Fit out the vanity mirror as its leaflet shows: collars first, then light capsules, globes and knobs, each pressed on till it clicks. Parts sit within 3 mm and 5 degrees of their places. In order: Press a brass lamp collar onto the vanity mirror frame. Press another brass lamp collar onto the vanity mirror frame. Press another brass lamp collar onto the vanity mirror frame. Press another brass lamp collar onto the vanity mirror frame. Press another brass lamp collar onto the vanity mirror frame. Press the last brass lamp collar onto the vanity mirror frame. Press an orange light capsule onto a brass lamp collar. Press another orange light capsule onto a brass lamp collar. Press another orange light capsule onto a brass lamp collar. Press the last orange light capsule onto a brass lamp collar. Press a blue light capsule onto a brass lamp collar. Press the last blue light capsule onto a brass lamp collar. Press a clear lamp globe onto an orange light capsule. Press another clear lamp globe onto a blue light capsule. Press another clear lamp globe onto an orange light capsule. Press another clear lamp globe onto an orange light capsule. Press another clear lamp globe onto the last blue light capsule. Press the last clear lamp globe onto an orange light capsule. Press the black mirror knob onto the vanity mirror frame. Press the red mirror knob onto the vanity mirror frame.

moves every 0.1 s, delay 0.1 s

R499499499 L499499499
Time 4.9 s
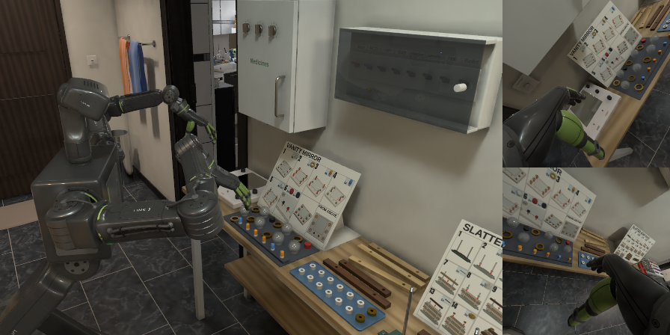C522 R485644531500600500599500515096t515488623i521606624m504606625r487607622l472604602e475610454 L449635652501600500401501485096t515512623i521394624m504394625r487393622l472396602e351602642

R501500492e499497492 L501501494500502500500
R504501481e496493479 L505503485500504500500
R506501472e493492471 L508505477500506500500
R506501466 L510507474500507500500
R506502462 L512508471500508500500
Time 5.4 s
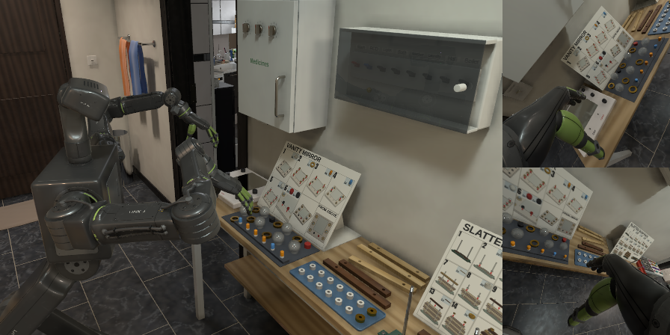C522 R487644521500600500599500515096t515488623i521606624m504606625r487607622l472604602e472608442 L452637644500600500400500493096t515512623i521394624m504394625r487393622l472396602e354603643

R506502459 L513509469500509500500
R506503457 L513510467500510500500
R504503454 L513510465500511500500
R502503451 L514511463500511500500
R501503448 L515512461500511500500
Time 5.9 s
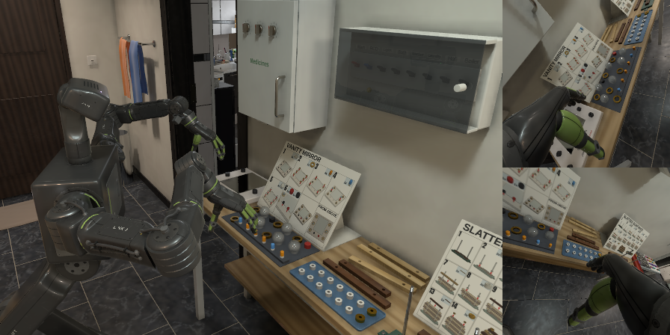C522 R490646497500600500599500515096t515488623i521606624m504606625r487607622l472604602e462613418 L460643627500600500401500512096t515512623i521394624m504394625r487393622l472396602e364611648

R500503447 L516512460500512499500
R498504446 L516512460500512499500
R496503445 L516512460500512500500
R494503445500500501500 L517512460500512500500e545536498
R492504445 L516512460500512500500
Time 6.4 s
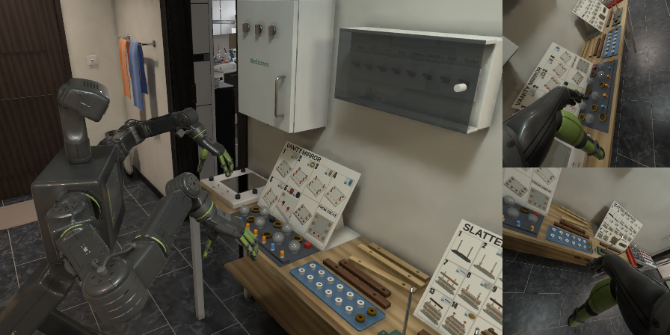C522 R489648468500600500599500515096t515488623i521606624m504606625r487607622l472604602e438618394 L469651605500600500406500534096t515512623i521394624m504394625r487393622l472396602e385630650

R490503445 L515512460500512500500
R488503447 L515512462500512500500
R487503449 L515512463500511500500
R487503452 L514512465500510499500
R486503454 L513511468500510499500
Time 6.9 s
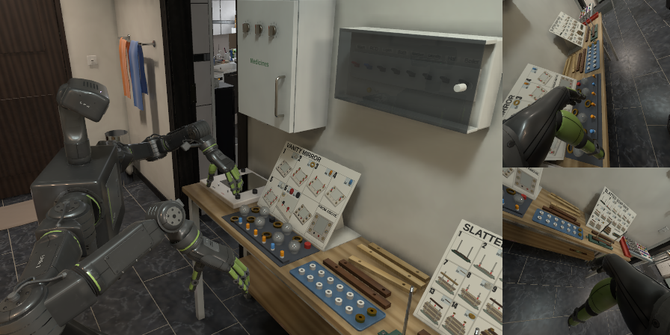C522 R483651440500600500599500515096t515488623i521606624m504606625r487607622l472604602e406620383 L478658585500600500415500553096t515512623i521394624m504394625r487393622l472396602e407642643

R485502457 L512510470500509500500
R486502461 L511508472500509500500
R487502465 L510507476500508500500
R488501469 L509507480500506500500
R491500480 L506505487499504499500
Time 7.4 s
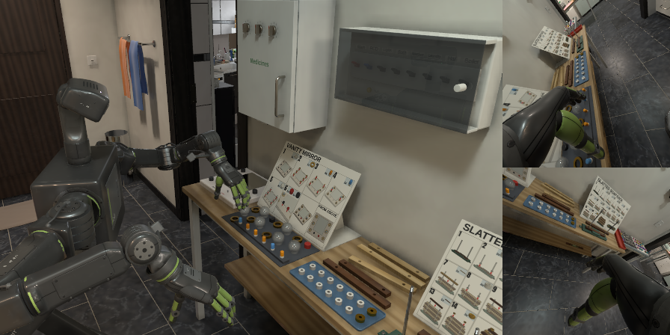C522 R476652418500600500599499514096t515488623i521606624m504606625r487607622l472604602e384620384 L484663570500600501424499566096t515512623i521394624m504394625r487393622l472396602e420648635

R496500492e494504500 L502502494
hold
L500499501500500500500
hold
hold
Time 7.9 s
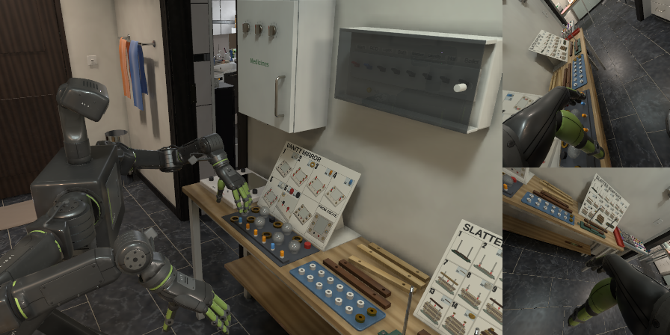C522 R475653416500600500599500514096t515488623i521606624m504606625r487607622l472604602e383621384 L485663568500600500426500567096t515512623i521394624m504394625r487393622l472396602e421648634

hold
R499498501 L499499501
R499498502 L499499502
R499498502
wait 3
B503500504
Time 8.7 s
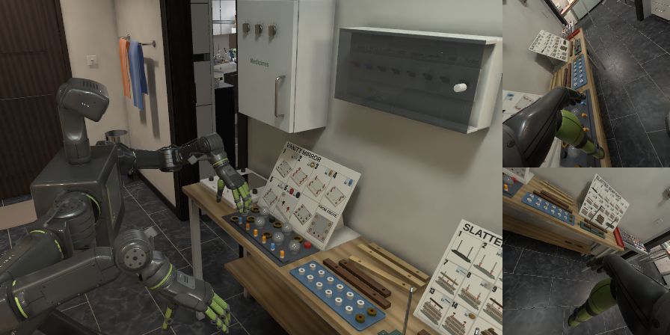C522 R475652416500600500599500514096t515488623i521606624m504606625r487607622l472604602e383621384 L485663569500600500426500567096t515512623i521394624m504394625r487393622l472396602e420648634

B510500516
B519500532
B528500546
L504501502 B535501557
B540502565
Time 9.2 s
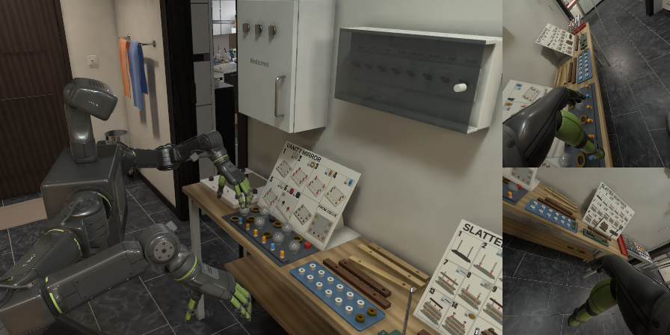C522 R493652429501600500597499525096t515488623i521606624m504606625r487607622l472604602e412621388 L487663581500600500419500559096t515512623i521394624m504394625r487393622l472396602e416648641

B542502569
B542502570
B540502567
R498498500500501500500 B535501559
R498498500 B529501549
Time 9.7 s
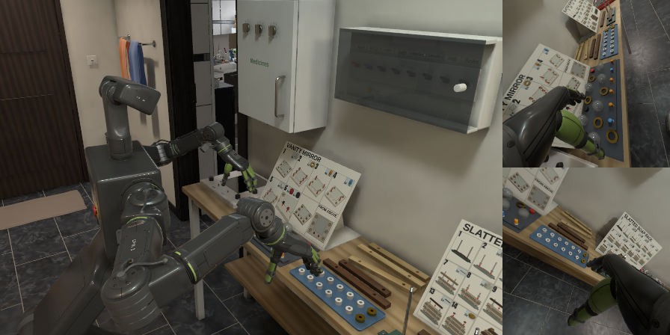C522 R534652466500600500587500549096t515488623i521606624m504606625r487607622l472604602e463621405 L489663612500600500407500536096t515512623i521394624m504394625r487393622l472396602e404648651

B521500535
B512500519
hold
hold
hold
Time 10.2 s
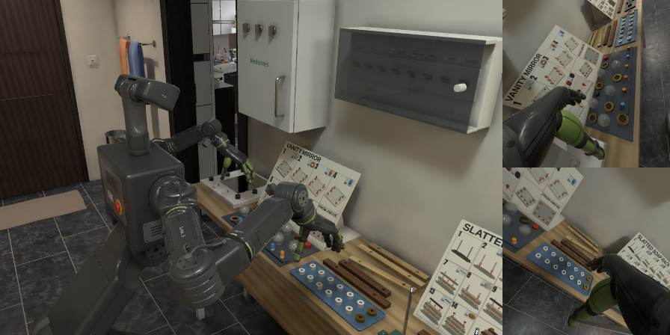C522 R545652482500600500583500556096t515488623i521606624m504606625r487607622l472604602e476621412 L487663623500600500404500528096t515512623i521394624m504394625r487393622l472396602e401648654

hold
hold
hold
hold
hold
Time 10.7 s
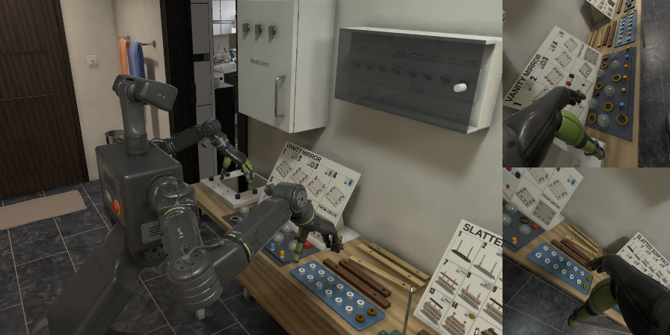C522 R545652482500600500583500555096t515488623i521606624m504606625r487607622l472604602e476621412 L487663623500600500404500528096t515512623i521394624m504394625r487393622l472396602e401648654

hold
Lr500501500
Li501500500m501500500r500518501l500505503
Li502500500r501547490l503533506
Li502500500m502500500r502562461l507560489
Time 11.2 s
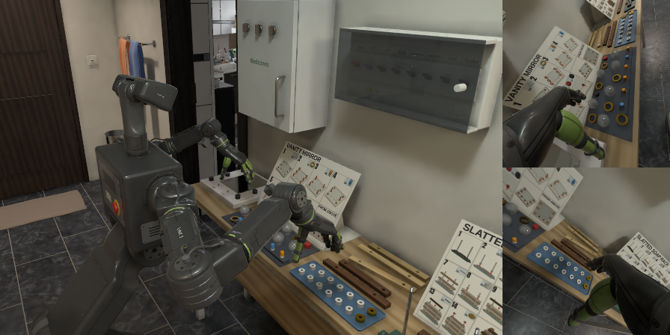C522 R545652481500600500583500555096t515488623i521606624m504606625r487607622l472604602e476621412 L487663623500600500404500528096t515512623i522395624m505394625r488406623l472400604e401648654

Lr502543450l507556460
Lr501516459l502528455
Lr501502481
Ll501499493
L500499500t500496501i500506501m500505500r500500498l501500496
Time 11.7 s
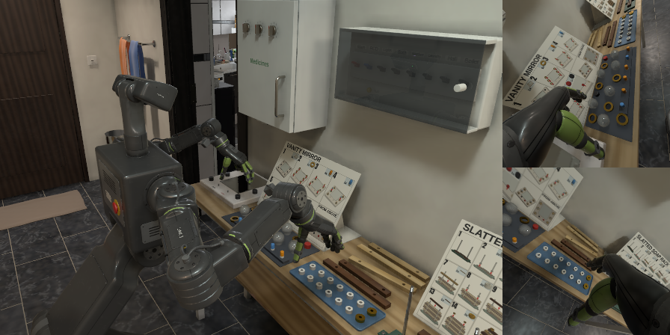C522 R545652481500600500583500555096t515488623i521606624m504606625r487607622l472604602e476621412 L487663623500600500404500528096t515512623i523394624m506394625r490460568l478461563e401648654

L505499496500499500500t500488501i500515501m500512500r500500499
L513500492t500488501i501514501m500512500
L522502486500498500500t500487500i501511500m500512500
L529505480500497500500t500488500i500511500m500512500
L527517481t500487500i500511500m500512500
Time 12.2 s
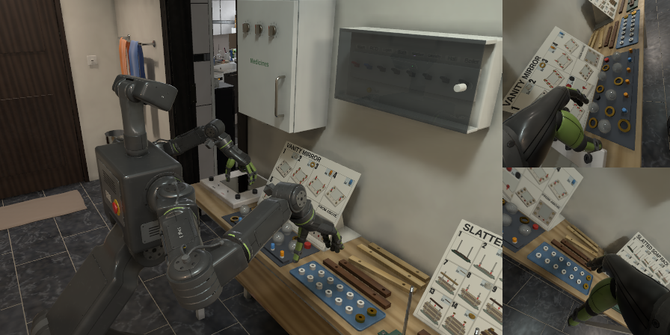C522 R545652481500600500583500555096t515488623i521606624m504606625r487607622l472604602e476621412 L494664618500600500403500525071t515497624i524412626m506409625r490460566l479461560e412650651

L519532486500498500500t500498500i500499500m500504500
L510541493500497500500t500494500i500501500m500502500r500500499l500500499
L504541497500497499500t500498500i500504500m500504500r500499500
L501533499t500496500i500504500m500505500
L499522499500498499500t500499500i500500499m500501500
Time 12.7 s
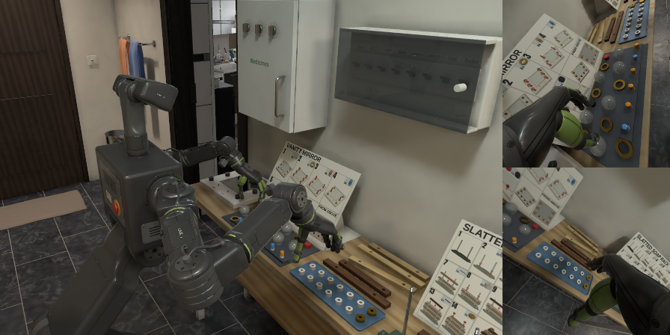C522 R545652481500600500583500555096t515488623i521606624m504606625r487607622l472604602e476621412 L502682612499600500402499521052t515487624i524420626m506419625r490460566l479461559e413659647

L499510500t500494499i500502499m500502499r500500499
Lt500499500i500502500m500501500r500501500
Lt500496499i500504500m500504499r500500499
Lt500501500i500500501m500501500r500500501
L499500500
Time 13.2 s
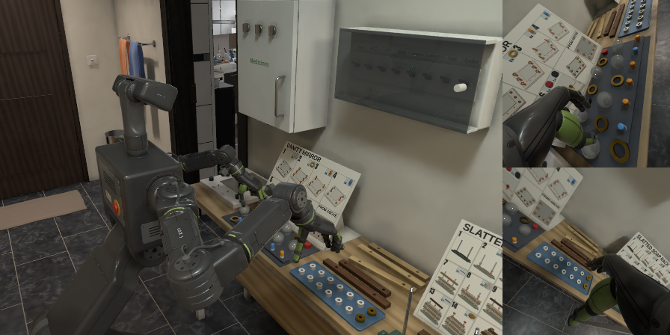C522 R545652481500600500583500555096t515488623i521606624m504606625r487607622l472604602e476621412 L502686612500600500402500520044t515482624i524423625m506423625r490460566l479461559e412661646

L499508500i500499500
L499517499
L498520500
L499518500
L499516501
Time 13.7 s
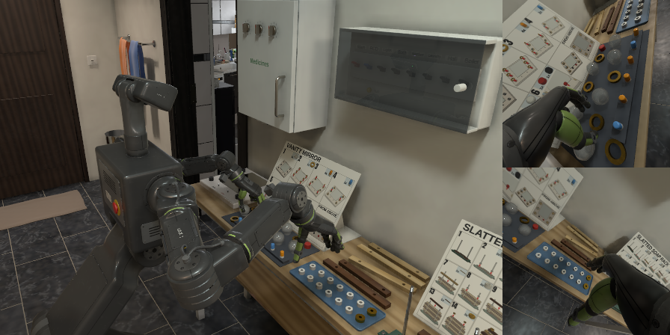C522 R545652481500600500583500555096t515488623i521606624m504606625r487607622l472604602e476621412 L502694612500600500402500520046t515484624i524422625m506423625r490460567l479461559e410664645

L499513501
L499509500
L499506500
L499506501
L499506501
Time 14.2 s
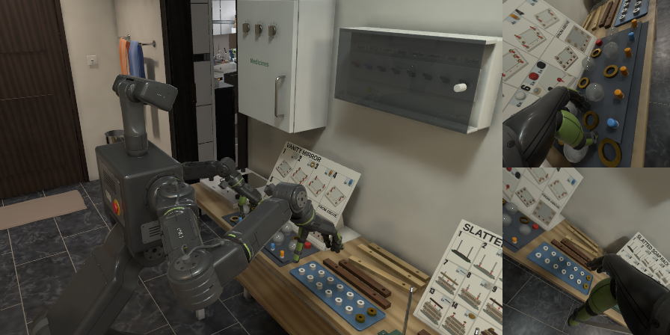C522 R545652481500600500583500555096t515488623i521606624m504606625r487607622l472604602e476621412 L502700612500600500402500520046t515484624i524422625m506423625r490460567l479461559e409666644

L499504501
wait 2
L499501501
L499500501t500495500i500505500m500504500
hold
Lm500504500
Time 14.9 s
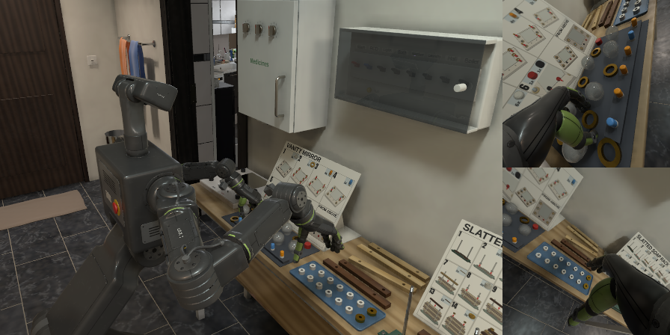C522 R545652481500600500583500555096t515488623i521606624m504606625r487607622l472604602e476621412 L502700612500600500402500520040t515481624i524425625m506426625r490460567l479461559e409666644

Lt500497500i500505500m500504500
Lt500497500i500505500m500504500
Lt500497500i500505500m500504500
Lt500497500i500505500m500504500
L499499500t500501500i500505500m500504500
L499495500t500498500i499501500m501500500r500500499
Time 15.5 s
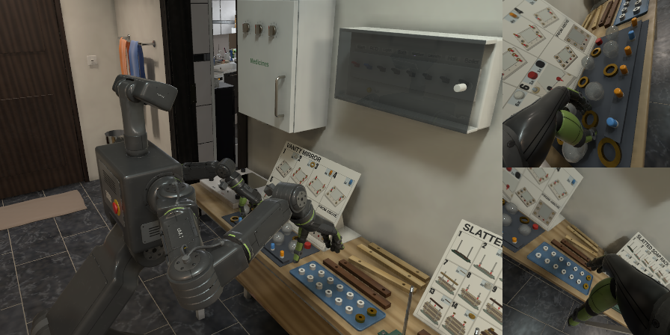C522 R545652481500600500583500555096t515488623i521606624m504606625r487607622l472604602e476621412 L502700612500600500402500520032t515478624i524431626m506431625r490460567l479461559e409666644

L499487501t500493499i499502499m500501499r500500498l500499499
L500476501t501487498i499503499m500502499r500500497l501500497
L499468502i500505499m500504499r500500497l501499497
L496466508t501489498i499507499m500506499r500500497
L492469518m500507498r500500497l501499498
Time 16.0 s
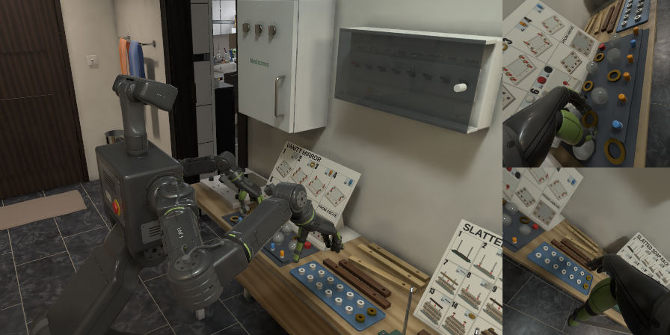C522 R545652481500600500583500556096t515488623i521606624m504606625r487607622l472604602e476621412 L502689613500600500402500520030t515477624i524431626m506431625r490460563l479460556e410661646

L487479532t501489498r500500497l500500498
L482489544m500506498r500500497l500500498
L479495550
L479499550r500499497l500499498
L481502546
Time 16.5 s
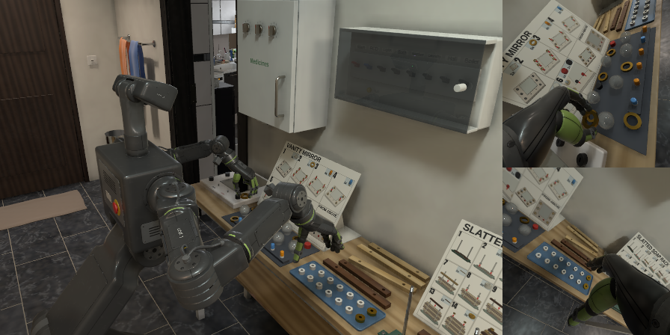C522 R545652482500600500583500556096t515488623i521606624m504606625r487607622l472604602e476621412 L493681633500600500402500520030t515477624i524432626m506432625r490460559l479460553e397654652

L483504540
L488507529r499499498l500499499
L493509517
L497505508
hold
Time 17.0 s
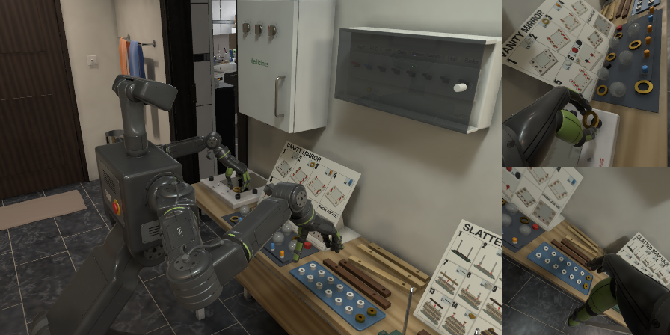C522 R545652482500600500583500555096t515488623i521606624m504606625r487607622l472604602e476621412 L487685649500600500402500520030t515477624i524432626m506432625r490458556l478458551e390652653

hold
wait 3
L499500499
hold
hold
L500499500
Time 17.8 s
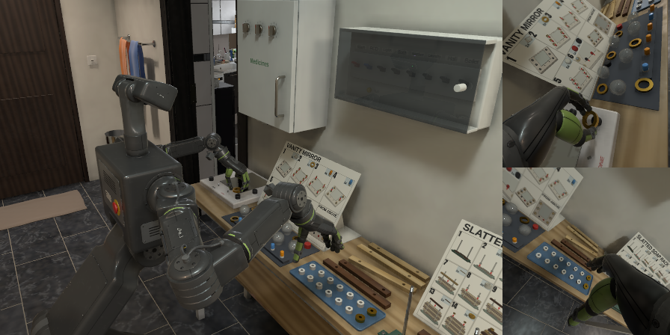C522 R545652481500600500583500555096t515488623i521606624m504606625r487607622l472604602e476621412 L487685649500600500402500520030t515477624i524432626m506432625r490458556l478458551e390652653

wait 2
L501499500
L502502500
L501506500
L500509500
L499508500
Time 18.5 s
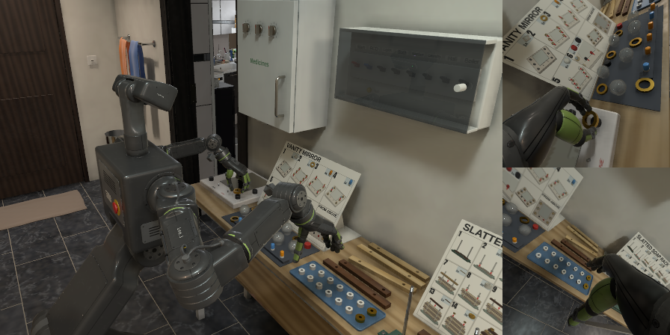C522 R545652481500600500583500555096t515488623i521606624m504606625r487607622l472604602e476621412 L488687649500600500402500520030t515477624i524432626m506432625r490458556l478458551e391653652

L499506500
L500504501
L500503501
L499503500
L499504500
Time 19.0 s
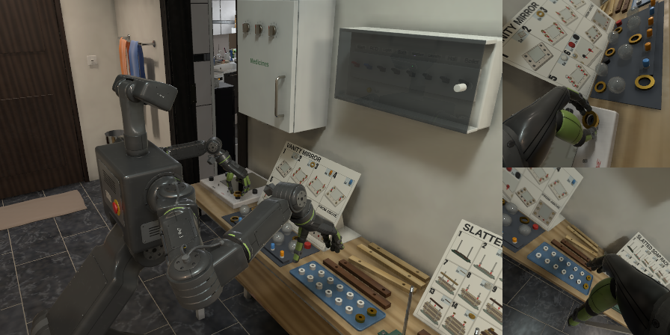C522 R545652481500600500583500555096t515488623i521606624m504606625r487607622l472604602e476621412 L488690649500600500402500520030t515477624i524432626m506432625r490458556l478458551e390654652

L499506500
L500507500
L500507500
L499505500
L499504500
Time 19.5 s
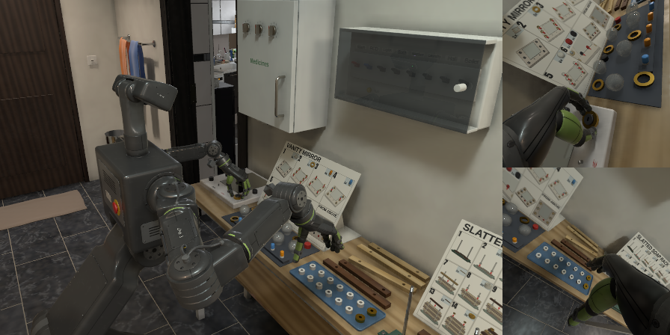C522 R545652481500600500583500555096t515488623i521606624m504606625r487607622l472604602e476621412 L488694649500600500402500520030t515477624i524432626m506432625r490458556l478458551e390656651

L499503500
hold
hold
L500500501t501491498i500504499m499504499r500499500
L499499501t500497500i500501500m500501500
L499498500t500501500i500499500m500499500r500501500
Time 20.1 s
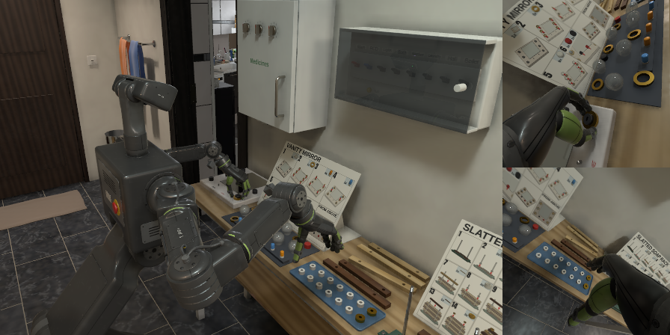C522 R545652481500600500583500555096t515488623i521606624m504606625r487607622l472604602e476621412 L488694649500600500402500520030t515477624i524432626m506432625r490458556l478458551e390656651

Lt500503500i500497500m501497500r500501500
L500499500t500505500i500495500m500495500
Lt500505500i500493500m500494500r500501504l501502502
Lt500502500i500496500m500496500l500501503
Lr500501507l500502506
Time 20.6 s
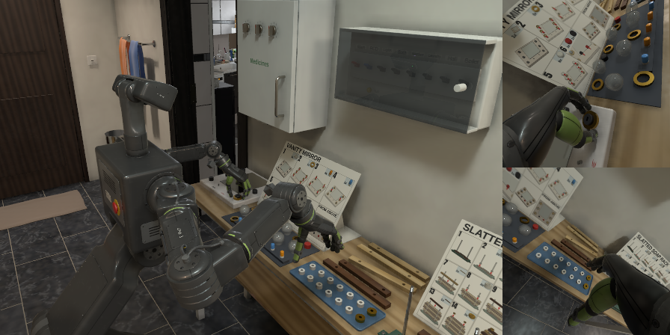C522 R545652481500600500583500555096t515488623i521606624m504606625r487607622l472604602e476621412 L488693649500600500402500520043t515483625i524425626m506425625r490459559l479459553e390656651

L499495501t500499500
L499487500r500500504l500500503
L504480494r500500502l501500502e507492504
L513477484500501500500r500500502
L521482473
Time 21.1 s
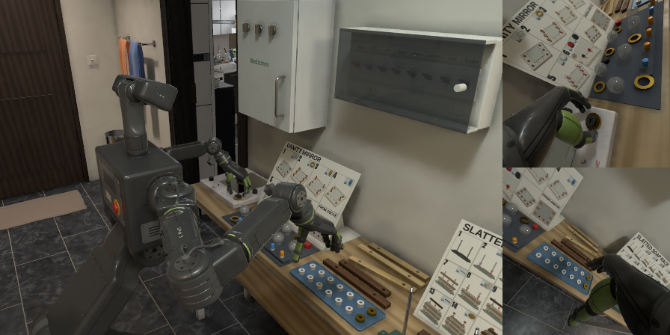C522 R544652482500600500583500555096t515488623i521606624m504606625r487607622l472604602e476622412 L489688647500600500402500520043t515482625i524424626m506425625r490460565l478461558e393653652

L529490463500502500500l500500501
L533496457
L534498456500501500500
L533499456500501500500
L533500456500502500500
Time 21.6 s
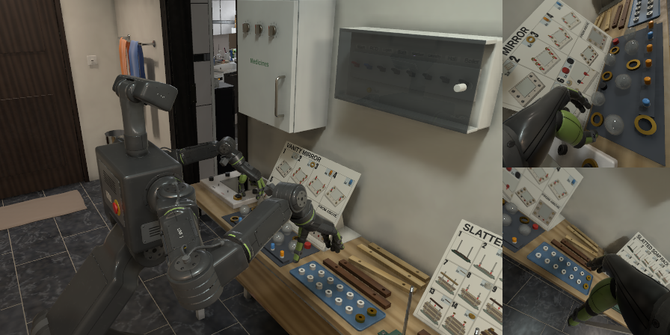C522 R545652481500600500583500555096t515488623i521606624m504606625r487607622l472604602e476622412 L506684626499600500403499522042t515482625i524424626m506425625r490460566l478461560e414657647

L533499456
L533499456500502499500
L533499456
L533499456500501499500
L533499457500502499500
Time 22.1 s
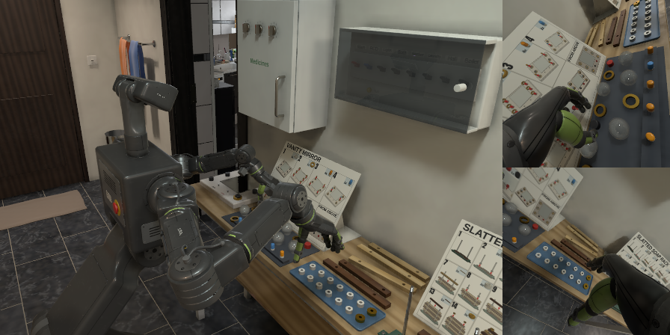C522 R545652481500600500583500555096t515488623i521606624m504606625r487607622l472604602e477622412 L524684602499600500403499525042t515482625i524424626m507425625r490460566l478461560e437658635

L533499457e536493470
L531501458500501499500e533492469
L529502461500501499500
L523505469
L514507481
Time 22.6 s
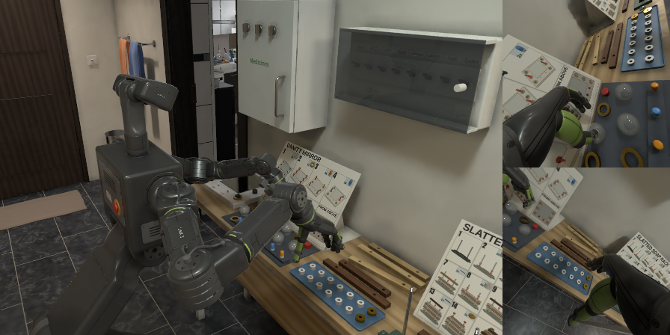C522 R545652481500600500583500555096t515488623i521606624m504606625r487607622l472604602e476621412 L542685579499600500404499528042t515482625i524424626m507425625r490460566l478461560e454655618

L506506491
L501503498
hold
L499499501
hold
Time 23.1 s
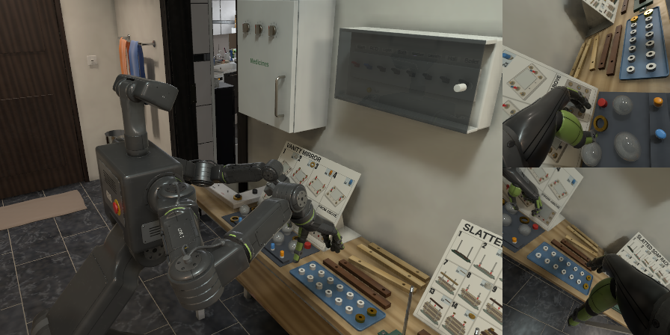C522 R545652482500600500583500556096t515488623i521606624m504606625r487607622l472604602e477621412 L545688576500600500404500528042t515482625i524424626m507425625r490460566l478461560e455655616

L499504500
L498513499
L497518499
L498518500
L499516501
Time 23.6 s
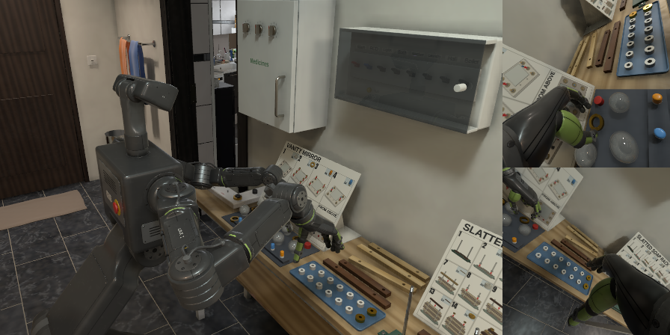C522 R545652481500600500583500555096t515488623i521606624m504606625r487607622l472604602e477621412 L545695575500600500404500528042t515482625i524424626m507425625r490460566l478461560e454659615

L499513500
L498510500
L499507500
L499503501
hold
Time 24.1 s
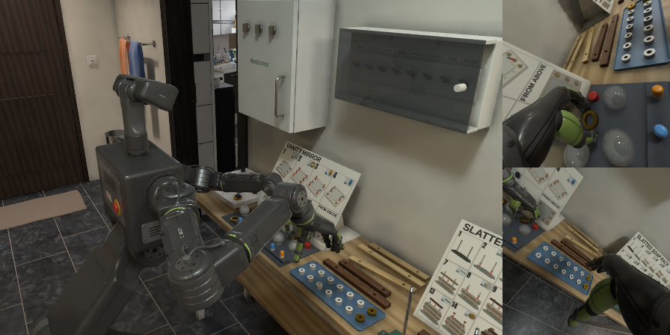C522 R545652481500600500583500555096t515488623i521606624m504606625r487607622l472604602e477621412 L545700575500600500404500528042t515482625i524424626m507425625r490460566l478461560e453661614

Lt500494500i500507500m500505500
L499500500i500506500
Lt500495500i500507500m500505500
Lt500495500i500507500m500505500
Lt500500499i500507500m500501500
Lt500496499i499503499m500502499
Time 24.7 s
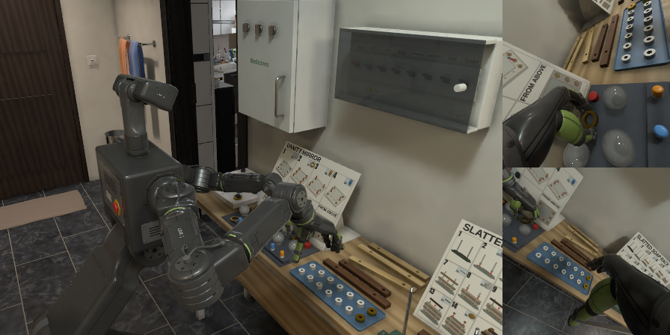C522 R545652481500600500583500555096t515488623i521606624m504606625r487607622l472604602e476621412 L545700575500600500404500528032t515478625i524431626m507430626r490460566l478461560e453661614

Lt501491498i499504498m500503498r500499498l501500498
Lt501486497i499505498m500505498r500500497
Li499506498r500500497l501500497
L499499501r500500497
L499494501t501489498i499507499r500500497l501500498
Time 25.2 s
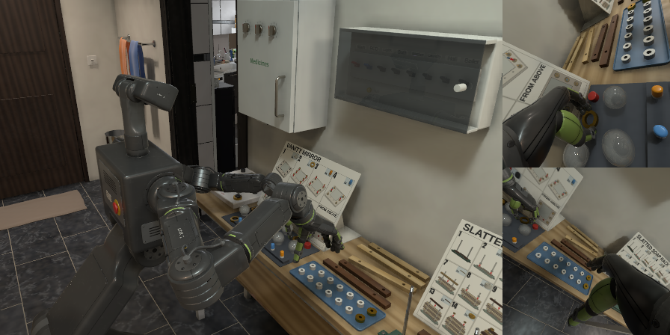C522 R545652481500600500583500555096t515488623i521606624m504606625r487607622l472604602e476621412 L545700575500600500404500528030t515476624i524431625m507431625r490460563l479461557e453661614

L499486501t501493499i499505499m500503499r500500497l500500498
L499474500r500500497l500500498
L498467501l500500498
L493470510r500499497l500499498
L487476521
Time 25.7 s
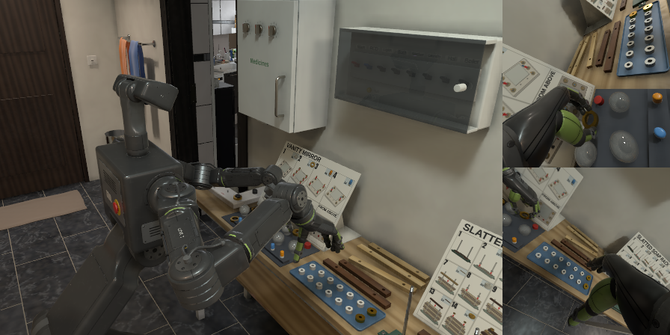C522 R545652481500600500583500555096t515488623i521606624m504606625r487607622l472604602e477621412 L544689576500600500404500528030t515477624i524431625m507431625r490460559l479460554e454657617

L479486534t500491498l500499498e483496528
L474493543
L471497547t500490498i500506499r500499499l500499499
L470498547t501489498m500504499
L471499546t501488498i499507499r500499499
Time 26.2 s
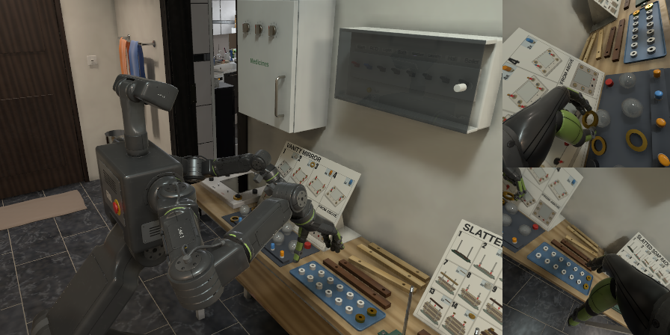C522 R545652482500600500583500556096t515488623i521606624m504606625r487607622l472604602e476621412 L532684596501600500404500528030t515476624i524431626m507431625r490459557l478459551e439657633

L471499546r499499499
L471499546t501491498i499506498
L471499547t501493498m499503499
L471499547i499505499r500499500
L471500547
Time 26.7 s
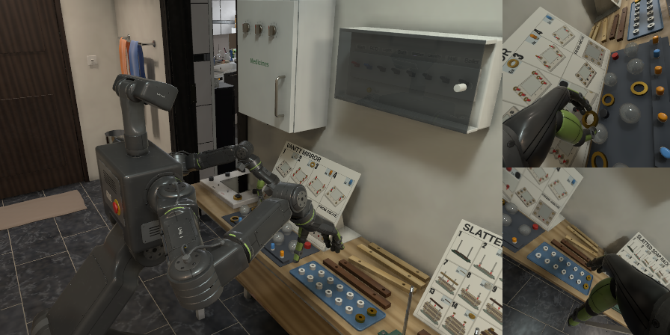C522 R545652482500600500583500555096t515488623i521606624m504606625r487607622l472604602e476621412 L516684621501600500404500528030t515477624i524431625m506431625r490458556l478458551e421657645

L472499548t501492499
L474499548
L478499549
L484500550
L496501545500500501500
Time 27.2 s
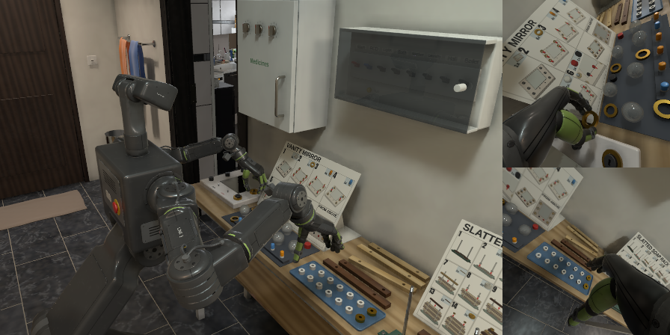C522 R545652481500600500583500555096t515488623i521606624m504606625r487607622l472604602e476621412 L503684648501600500404500528030t515477624i524431626m506431625r490457556l478458551e407654651

L508502536
L511506523t501490498i499506498
L507509512t501489497i499507498m501504499
L503507505t501488497
Lt501492499i500505499m500502500
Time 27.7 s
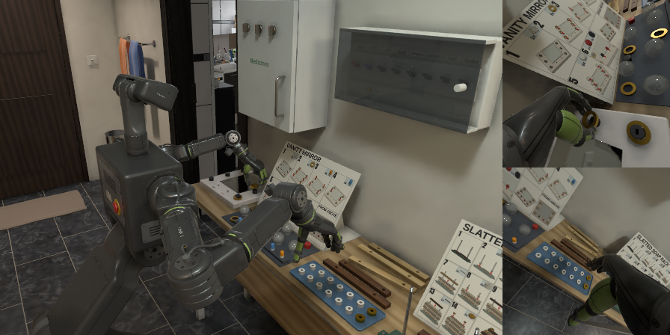C522 R545652482500600500583500555096t515488623i521606624m504606625r487607622l472604602e476621412 L506687662500600500404500528030t515476624i524431625m506431625r490457556l478458551e413652650

hold
Lm500503499
hold
L498502500
L498505500
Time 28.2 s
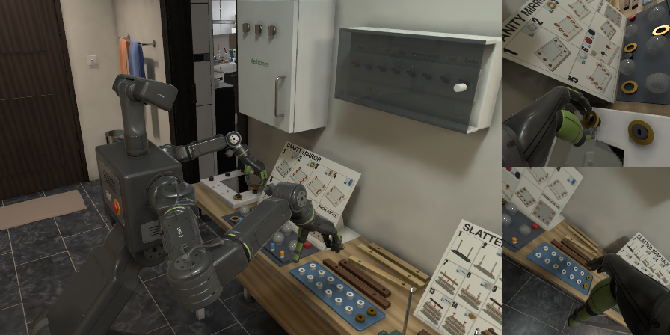C522 R545652482500600500583500555096t515488623i521606624m504606625r487607622l472604602e476621412 L506687662500600500404500528030t515477624i524431625m506431625r490457556l478458551e413653650

L499505500
L499503500
L499502500
L499502500
L499504500
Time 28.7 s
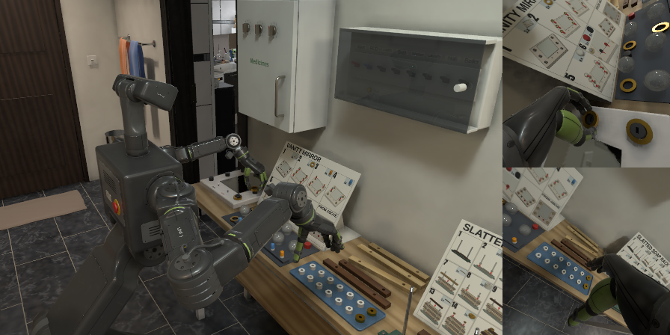C522 R545652482500600500583500555096t515488623i521606624m504606625r487607622l472604602e476621412 L506690662500600500404500528030t515477624i524431625m506431625r490457556l478458551e413654649

L499506500
L499507500
L499507500
L499505500
L499503500
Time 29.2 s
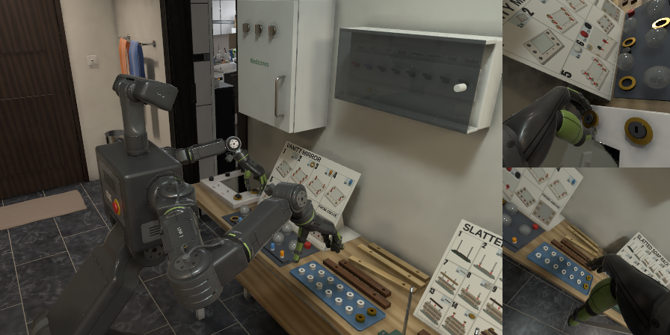C522 R545652482500600500583500555096t515488623i521606624m504606625r487607622l472604602e476621412 L506694662500600500404500528030t515476624i524431625m506431625r490457556l478458551e413655649

L499502500
Lt501490498i499506499
Lt501489497m500504499
Lt501488497i499507499
Lt501491498i499505499m500503499
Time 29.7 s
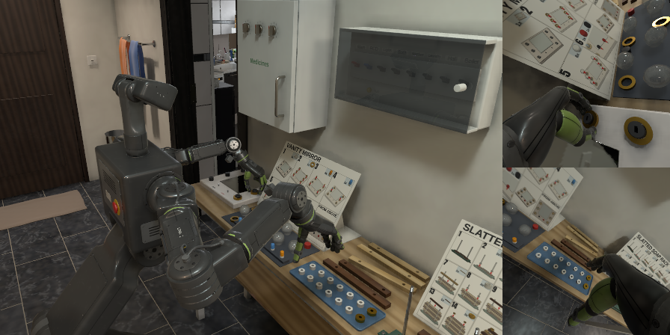C522 R545652481500600500583500555096t515488623i521606624m504606625r487607622l472604602e476621412 L506694662500600500404500528030t515476624i524431625m506431625r490457556l478458551e413655649

L499500500t500497500i500502500m500501500
L499498500t500501500i500499500m500499500
Lt500503500i500496500m500497500
Lt500505500i500495500m500495500
Lt500505500i500494500m500494500r500502503l500501501
